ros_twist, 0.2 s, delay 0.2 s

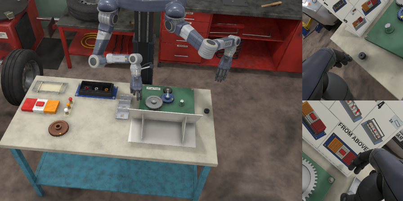R 394 30 143, 0 1 -100, 98 18 0, 49, tips 15 15 124, 24 79 125, 6 79 126, -10 40 64, -21 40 58. L 183 550 203, 0 0 -100, -94 34 0, 96, tips 15 12 123, 21 -106 124, 4 -106 125, -13 -107 122, -28 -104 102. Base. Camera 1616 187 1416, -68 -4 -73, -10 99 4

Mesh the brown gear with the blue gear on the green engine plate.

right_twist: {linear: {x: 0.108, y: -0.231, z: 0.035}, angular: {x: 0.03, y: 0.00, z: -0.83}}
right_gripper: {position: 0.049}
right_thumb: {thumb_x: 0.000, thumb_y: 0.000, thumb_z: 0.000}
right_index: {index_x: 0.000, index_y: 0.000, index_z: 0.000}
right_middle: {middle_x: 0.000, middle_y: 0.000, middle_z: 0.000}
right_ring: {ring_x: 0.000, ring_y: 0.000, ring_z: 0.000}
right_little: {little_x: 0.000, little_y: 0.000, little_z: 0.000}
left_twist: {linear: {x: 0.000, y: 0.000, z: 0.000}, angular: {x: 0.00, y: 0.00, z: 0.00}}
left_gripper: {position: 0.096}
left_thumb: {thumb_x: 0.000, thumb_y: 0.000, thumb_z: 0.000}
left_index: {index_x: 0.000, index_y: 0.000, index_z: 0.000}
left_middle: {middle_x: 0.000, middle_y: 0.000, middle_z: 0.000}
left_ring: {ring_x: 0.000, ring_y: 0.000, ring_z: 0.000}
left_little: {little_x: 0.000, little_y: 0.000, little_z: 0.000}
cmd_vel: {linear: {x: 0.000, y: 0.000}, angular: {z: 0.00}}
